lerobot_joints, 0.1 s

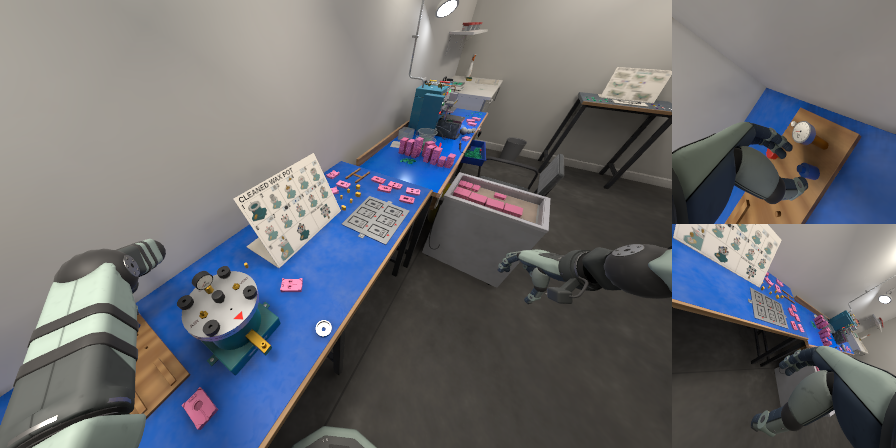R joints 171 77 27 120 66 -3 -61, 443 -363 1078, 0 -1 -100, 98 17 0, 65, tips 13 1 105, 20 78 106, 6 78 106, -8 34 56. L joints 99 37 -3 50 56 -42 62, 379 635 868, -1 0 -100, 77 -63 0, 36, tips 12 -16 104, 20 -64 105, 6 -64 105, -8 -34 55. Torso joints 762. Base. Camera 138 8 1501, 74 6 -67, 8 -100 0
{"right_j1.pos": 171.1, "right_j2.pos": 77.2, "right_j3.pos": 27.1, "right_j4.pos": 119.7, "right_j5.pos": 65.6, "right_j6.pos": -2.7, "right_j7.pos": -61.3, "right_grip.pos": 80, "right_thumb_x.pos": 12.6, "right_thumb_y.pos": 0.8, "right_thumb_z.pos": 104.5, "right_index_x.pos": 20.1, "right_index_y.pos": 77.9, "right_index_z.pos": 105.7, "right_middle_x.pos": 5.5, "right_middle_y.pos": 77.8, "right_middle_z.pos": 105.5, "right_ring_x.pos": -8.1, "right_ring_y.pos": 33.9, "right_ring_z.pos": 55.6, "left_j1.pos": 99.2, "left_j2.pos": 37.1, "left_j3.pos": -2.9, "left_j4.pos": 49.5, "left_j5.pos": 56.5, "left_j6.pos": -41.8, "left_j7.pos": 62.2, "left_grip.pos": 44, "left_thumb_x.pos": 12.1, "left_thumb_y.pos": -15.6, "left_thumb_z.pos": 104.2, "left_index_x.pos": 20.2, "left_index_y.pos": -63.8, "left_index_z.pos": 105.5, "left_middle_x.pos": 5.7, "left_middle_y.pos": -63.8, "left_middle_z.pos": 104.9, "left_ring_x.pos": -8.3, "left_ring_y.pos": -34.0, "left_ring_z.pos": 55.0, "t1.pos": 761.6, "forward.pos": 0.0, "left.pos": 0.0, "turn_left.pos": 0.0}

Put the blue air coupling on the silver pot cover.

{"right_j1.pos": 171.1, "right_j2.pos": 77.1, "right_j3.pos": 27.1, "right_j4.pos": 119.7, "right_j5.pos": 65.6, "right_j6.pos": -2.7, "right_j7.pos": -61.3, "right_grip.pos": 80, "right_thumb_x.pos": 12.7, "right_thumb_y.pos": 0.6, "right_thumb_z.pos": 104.5, "right_index_x.pos": 20.0, "right_index_y.pos": 78.1, "right_index_z.pos": 105.7, "right_middle_x.pos": 5.5, "right_middle_y.pos": 78.0, "right_middle_z.pos": 105.5, "right_ring_x.pos": -7.9, "right_ring_y.pos": 33.7, "right_ring_z.pos": 55.0, "left_j1.pos": 98.5, "left_j2.pos": 37.2, "left_j3.pos": -2.5, "left_j4.pos": 49.3, "left_j5.pos": 56.0, "left_j6.pos": -41.4, "left_j7.pos": 62.6, "left_grip.pos": 44, "left_thumb_x.pos": 12.4, "left_thumb_y.pos": -15.9, "left_thumb_z.pos": 104.0, "left_index_x.pos": 20.2, "left_index_y.pos": -63.9, "left_index_z.pos": 105.5, "left_middle_x.pos": 5.7, "left_middle_y.pos": -63.9, "left_middle_z.pos": 104.8, "left_ring_x.pos": -8.3, "left_ring_y.pos": -34.0, "left_ring_z.pos": 55.1, "t1.pos": 761.6, "forward.pos": 0.1, "left.pos": -0.3, "turn_left.pos": 0.0}
